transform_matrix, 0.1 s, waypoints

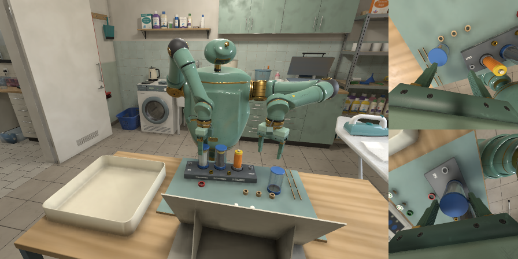R 361 -22 1004, 3 0 -100, -99 14 -3, 70. L 410 273 1047, 0 0 -100, -54 -84 0, 73. Base. Camera 1211 116 1479, -90 -19 -40, -21 98 0
right matrix: -0.137 -0.990 0.032 0.361 -0.991 0.137 -0.001 -0.022 -0.003 -0.032 -0.999 1.004; gripper: 0.070
left matrix: 0.844 -0.536 -0.001 0.410 -0.536 -0.844 0.003 0.273 -0.002 -0.002 -1.000 1.047; gripper: 0.073
base: 0.000 0.000 0.000

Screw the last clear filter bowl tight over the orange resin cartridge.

right matrix: -0.139 -0.990 0.034 0.361 -0.990 0.139 -0.002 -0.024 -0.003 -0.034 -0.999 1.035
left matrix: 0.958 -0.287 0.005 0.428 -0.287 -0.958 0.007 0.300 0.003 -0.008 -1.000 1.029; gripper: 0.072
base: 0.000 0.000 -0.001
